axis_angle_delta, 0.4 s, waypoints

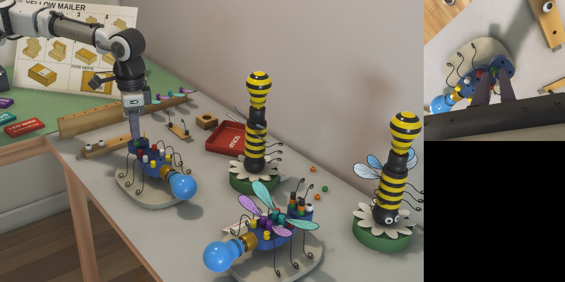R 626 -14 885, 0 -1 -100, 39 92 -1, 17. Base. Camera 135 -984 1493, 52 69 -51, 80 -60 0

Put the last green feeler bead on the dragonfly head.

position: 0.0 0.0 3.2; rotation: -0.53 0.84 0.08 0.1
base: 0.0 0.0 0.0
